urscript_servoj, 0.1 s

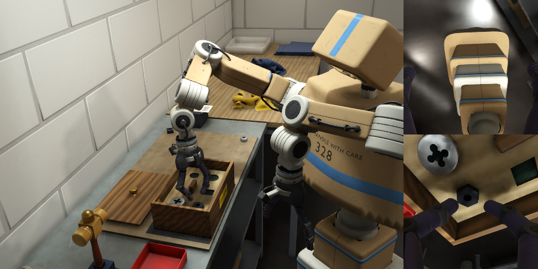R joints -52 145 56 99 -65 31 -32, 418 -262 119, -2 16 -99, -99 -10 0, 29, tips 0 -22 145, 0 23 146. L joints 124 -3 -99 93 -78 30 -84, 345 35 147, 0 0 -100, 0 -100 0, 126, tips 0 75 146, 0 -74 147. Torso joints 408. Camera 925 590 815, -48 -75 -45, -83 56 -6
servoj([-0.8998, 2.5324, 0.9756, 1.7292, -1.1366, 0.5443, -0.5671]) # right
rq_move(197) # right
set_thumb([0.000, -0.022, 0.145]) # right
set_index([0.000, 0.023, 0.146]) # right
servoj([2.1611, -0.0511, -1.7229, 1.6158, -1.3631, 0.5282, -1.4607]) # left
rq_move(0) # left
set_thumb([0.000, 0.075, 0.146]) # left
set_index([0.000, -0.074, 0.147]) # left
set_torso([0.408])

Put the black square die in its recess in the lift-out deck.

servoj([-0.7815, 2.4765, 0.9176, 1.7467, -1.2295, 0.6143, -0.6268]) # right
rq_move(180) # right
set_thumb([0.000, -0.027, 0.146]) # right
set_index([0.000, 0.027, 0.147]) # right
servoj([2.1612, -0.0520, -1.7233, 1.6143, -1.3631, 0.5283, -1.4611]) # left
